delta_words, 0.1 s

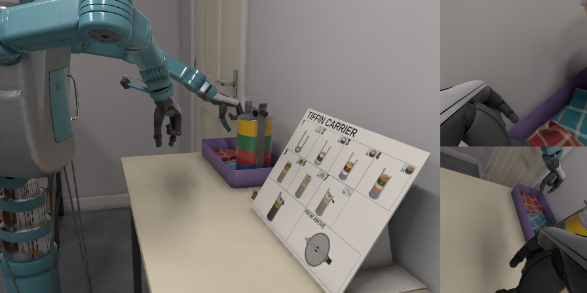R -145 295 1093, -11 98 -17, 51 20 84, 24, tips 15 19 125, 15 74 125, 7 44 74. L 59 332 1465, 23 97 -3, -94 22 -27, 19, tips 15 -23 124, 15 -71 126, 7 -43 74. Base. Camera 1232, 0 27 96, 100 -2 0

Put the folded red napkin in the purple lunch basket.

R right 0 tipaway 0 open 1t500500500i500500500m500500500 L left 36 up 26 near 11 tipaway 1 cw 7 tipleft 1 open 3t500502500i500498499m500500500 B500500500
